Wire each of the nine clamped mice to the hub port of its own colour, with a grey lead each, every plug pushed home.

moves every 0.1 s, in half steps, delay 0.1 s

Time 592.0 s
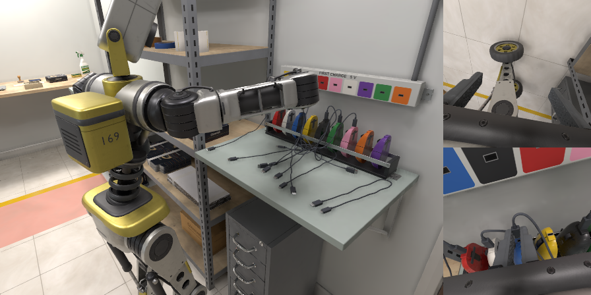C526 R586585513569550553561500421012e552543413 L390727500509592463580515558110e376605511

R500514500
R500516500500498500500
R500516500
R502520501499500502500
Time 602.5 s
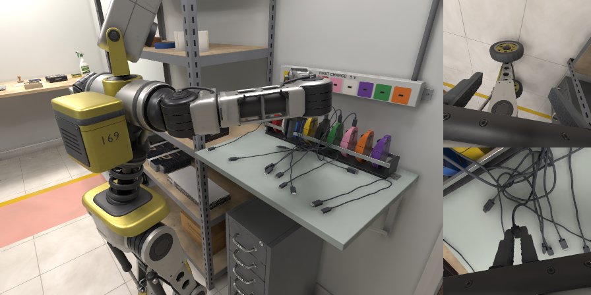C526 R569595480515596524550513414012e555542396 L390727500509592463580515558110e376605510

R571434562540490425500e499488485
R573438563536490424500e499494496
R580450565534492425500e500504511
R584464569529496432500e501514528
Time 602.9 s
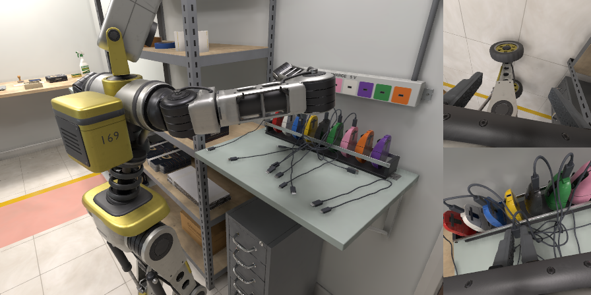C526 R583584493555570546560506420012e555541395 L390727500509592463580515558110e376605510

R571490558516498455500
R551512542507498481500
R529514519502500494500
R511508504
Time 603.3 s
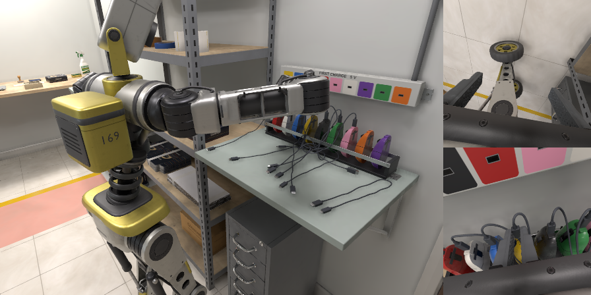C526 R594584502567553552562500421012e555544402 L390727500509592463580515558110e376605510

hold
hold
hold
hold
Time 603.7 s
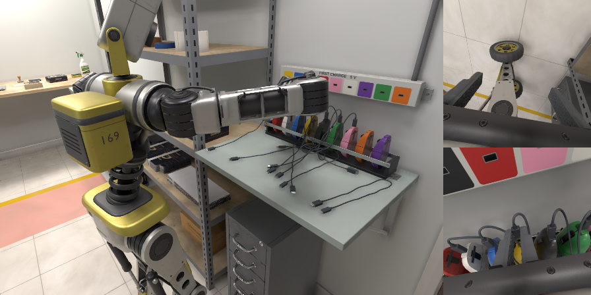C526 R594584502567553552561500421012e555544402 L390727500509592463580515558110e376605510

hold
R503504499
R503510499
R500510500
R494506500
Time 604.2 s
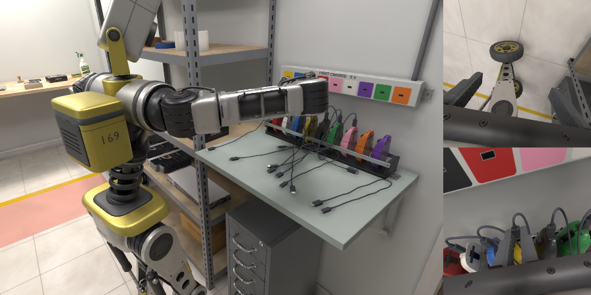C526 R595585502567553552561500421012e555545402 L390727500509592463580515558110e376605510

R485502501
R481500499
R485498501
hold
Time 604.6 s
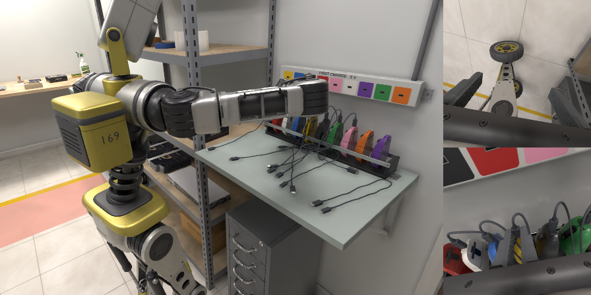C526 R591586502567553552561500421012e555545402 L390727500509592463580515558110e376605510

R504498501
R511498500
R515496499
R513496498
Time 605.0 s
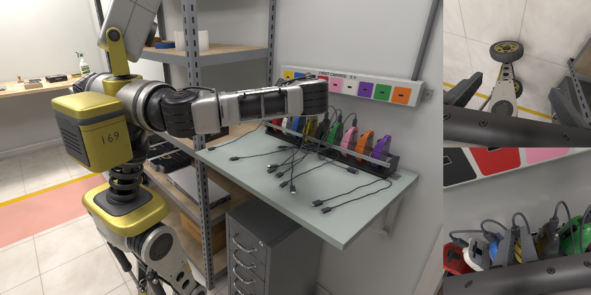C526 R593585502567553552561500421012e555545402 L390727500509592463580515558110e376605510

hold
R502498501
hold
hold
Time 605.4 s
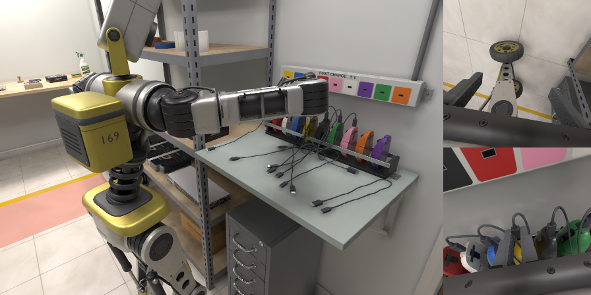C526 R594585502567553552561500421012e555545402 L390727500509592463580515558110e376605510

R500502500
R500504500
R500510500
R500514500
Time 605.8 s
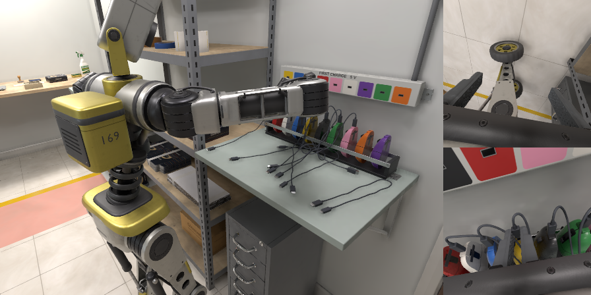C526 R594586502567553552561500421012e555545402 L390727500509592463580515558110e376605510

R500516500
R502522501497500503500
R503528499496500505500
R503536499495500507500
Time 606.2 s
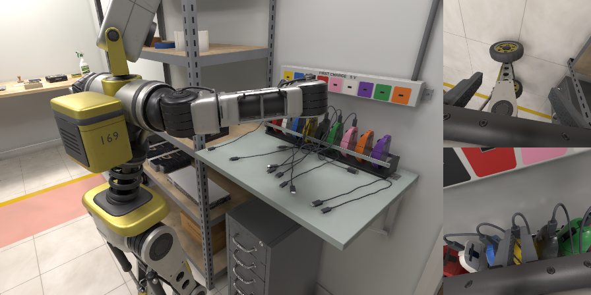C526 R594586502567553552561500421012e555546402 L390727500509592463580515558110e376605510

R503542499494500506500e499502508
R503548499491500507500
hold
hold
